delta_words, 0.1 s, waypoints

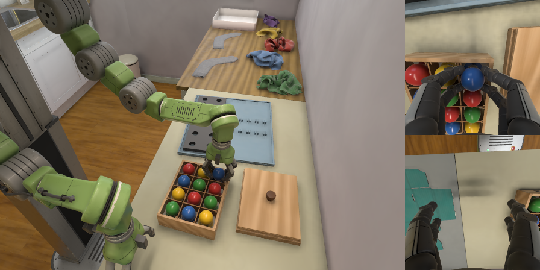R -167 636 246, 0 100 0, 23 0 97, 126, tips 18 -74 147, 18 74 147, -18 74 147, -18 -74 147. L 60 708 571, -1 100 0, 96 1 -29, 28, tips 19 22 146, 18 -22 146, -18 -21 146, -18 21 146. Base. Camera 784, 0 67 74, 100 0 0

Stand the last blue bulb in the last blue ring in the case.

R away 1 tipaway 0 L right 0 tipaway 0 open 5t500503500i500497500m500497500r500503500 B500500500
